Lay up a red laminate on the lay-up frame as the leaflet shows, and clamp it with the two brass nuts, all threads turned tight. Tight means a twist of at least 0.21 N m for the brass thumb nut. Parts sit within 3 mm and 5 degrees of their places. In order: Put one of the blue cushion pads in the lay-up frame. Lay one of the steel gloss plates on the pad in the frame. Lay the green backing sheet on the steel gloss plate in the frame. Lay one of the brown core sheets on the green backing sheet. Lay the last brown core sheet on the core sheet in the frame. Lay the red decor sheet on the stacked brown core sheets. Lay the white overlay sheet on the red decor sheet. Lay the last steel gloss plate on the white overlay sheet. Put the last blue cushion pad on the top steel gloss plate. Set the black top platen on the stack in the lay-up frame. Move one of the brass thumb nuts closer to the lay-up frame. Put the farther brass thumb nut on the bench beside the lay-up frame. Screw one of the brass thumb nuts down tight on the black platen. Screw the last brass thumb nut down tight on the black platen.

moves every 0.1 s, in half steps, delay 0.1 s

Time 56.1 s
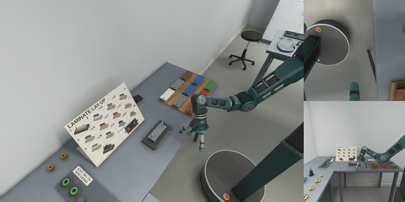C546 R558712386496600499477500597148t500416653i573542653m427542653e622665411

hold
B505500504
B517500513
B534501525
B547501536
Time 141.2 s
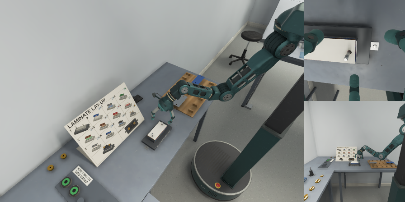C546 R513708422476597497589523540102t500440653i551529653m448530653e603671436

R557498587504502526500
R555502588507502517500
R552504587508502503500
R550506586507502491500
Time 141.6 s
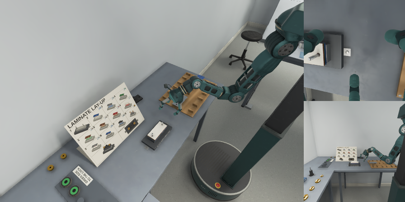C546 R524707441461592500584536539102t500440653i551530653m448530653e623680442

R550506586506500476500
R550508586504500468500
R548510586501500465500
R547518585499502466500
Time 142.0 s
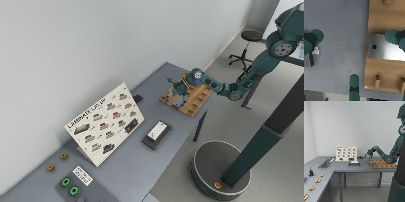C546 R535709458476597503589521540102t500440653i551530653m448530653e625680446

R545530581497500467500
R540540568495500472500
R524542544496500480500
R513538521498500490500
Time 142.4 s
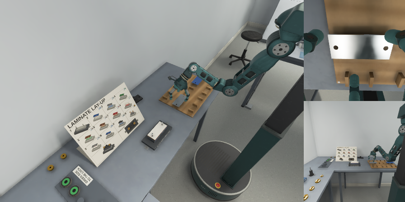C546 R544716474497600500592503540102t500440653i551530653m448530653e620678453

R504522505
hold
hold
hold
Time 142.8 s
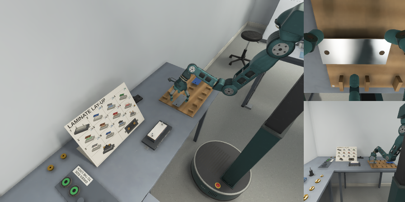C546 R545719475500600500592500540102t500440653i551530653m448530653e619677454

hold
hold
R498498501
hold
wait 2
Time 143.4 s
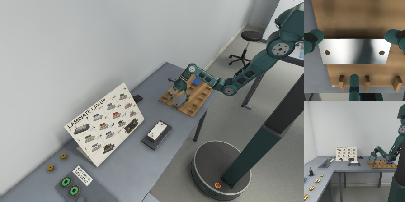C546 R545719475500600500592500540102t500440653i551530653m448530653e619677454

R502512499t500503500i498499500m503498500
R502524499i497498500
R502530499t500508500i490494500m510495500
R500526500t500499500i499499500m501499500
R500516500t500505499i493496499m508495499
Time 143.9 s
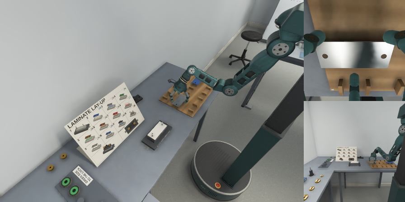C546 R545723475500600500592500540094t500444653i548528653m452528653e620678454

Rt500498500i504502500m497502500
Rt500499500
hold
Rt500509500i493496500m506496500
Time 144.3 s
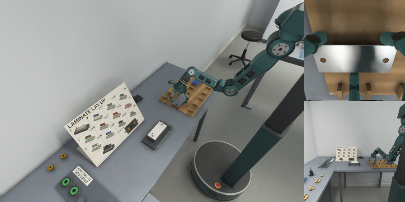C546 R545725475500600500592500540092t500445653i547527653m454527653e620678454

hold
hold
hold
Rt500503499m504498499
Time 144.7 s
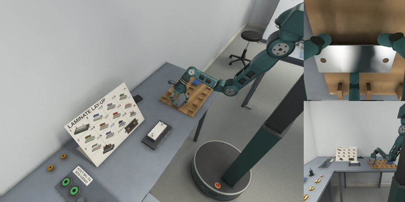C546 R545725475500600500592500540079t500452653i541524653m458524653e620678454

Rt500504499i497498499m506497499
Rt500504499i496498499m508496499
Rm509495499
Rt500503500i496498499
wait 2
R497478497
R494458490501500504500
R480440467503500514500
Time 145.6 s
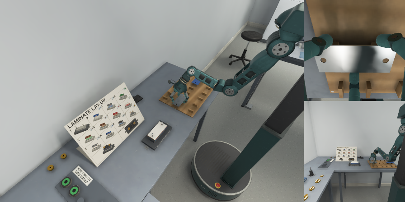C546 R545722475499600500592501540076t500454652i540523652m459524652e620678454

R469436444506500526500
R455444421505500535500
R450460408504500537500
R446470403500500539500
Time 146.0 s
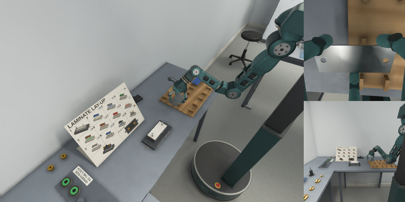C546 R537711462480598504590517540076t500454652i540523652m459524652e623679449

R444476404495498536500
R442480405493498525500
R442482405491498510500
R438482404493498492500
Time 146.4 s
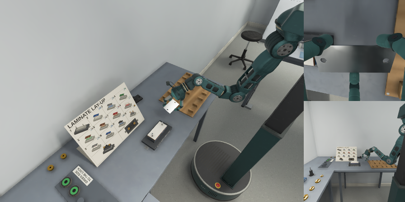C546 R525706442461592501584536540076t500454652i540523652m458524653e626681443

R434484401492498475500
R432488400497500465500
R435492403500500463500
R443498411501500465500
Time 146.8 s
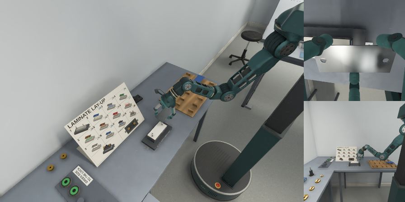C546 R512704421478598498590521539076t500454652i540523652m458524653e606673437

R448504420503500469500
R463514440504500477500
R477524460503500486500
R491524482
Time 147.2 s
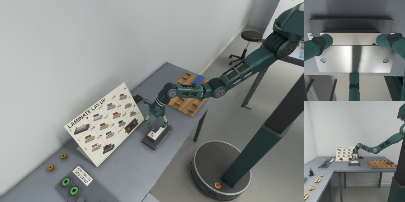C546 R502706406499600500592501539076t500454652i540523652m458524653e585655428

R496512495
hold
R501498502
hold
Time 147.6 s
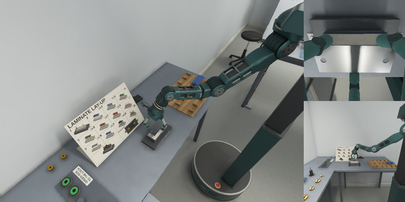C546 R502708405500600500592500539076t500454652i540523652m458524653e582651426

R503504501497498499500
R503510501497498497500
R503512501497500497500
R500510500
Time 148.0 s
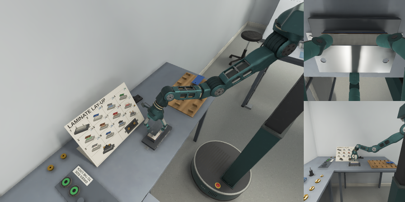C546 R502709405501600499592500540076t500454652i540523652m458524653e582651426

R500510500
R500512500
R502522499
R502534499
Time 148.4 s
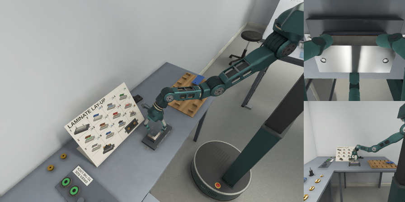C546 R502712405501600498592500540076t500454652i540523652m458524653e582651426

R500534500
R500528500
R501516502
hold
